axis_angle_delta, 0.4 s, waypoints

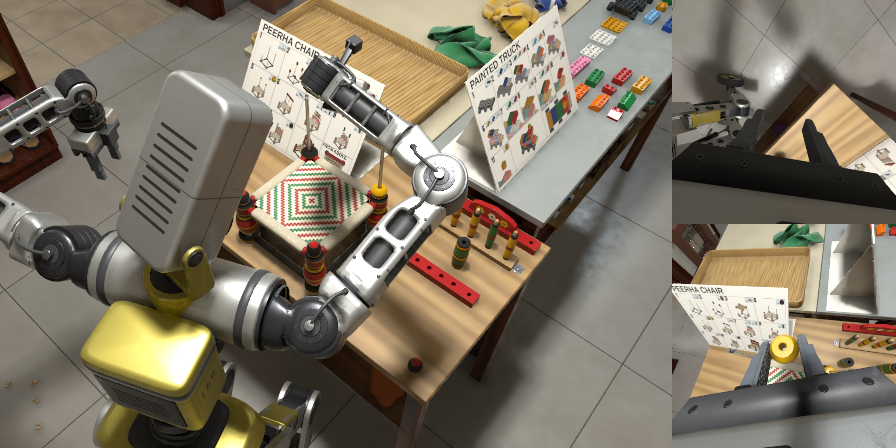R 577 -105 1086, 69 -3 -72, -4 -100 0, 37. L 349 379 942, 0 0 -100, 100 5 0, 54. Base. Camera -367 -395 1899, 59 20 -78, 32 -95 0

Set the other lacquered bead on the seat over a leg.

right position: 3.5 11.2 -2.3; rotation: 0.41 -0.91 -0.03 0.3; gripper: 2.8
left position: 0.0 0.0 0.0; rotation: -0.43 0.00 -0.90 0.1
base: 0.0 0.0 0.0
